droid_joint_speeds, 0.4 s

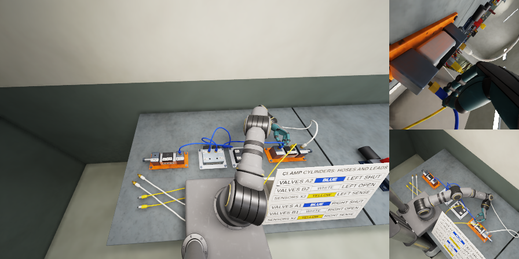R joints 21 73 -17 56 -48 107 46, 316 -323 955, -97 20 -14, -21 -98 0, 3, tips 11 25 105, 21 42 105, 5 39 104. Torso joints 582. Base. Camera 11 155 1544, 59 -3 -81, -6 -100 0

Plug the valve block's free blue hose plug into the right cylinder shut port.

[0.01, 0.03, 0.00, -0.04, 0.00, 0.00, 0.00, 1.00, 0.001, 0.004, -0.004, 0.000, 0.000, 0.000, 0.000, -0.003, -0.002, -0.001, 0.000, 0.000, 0.000]
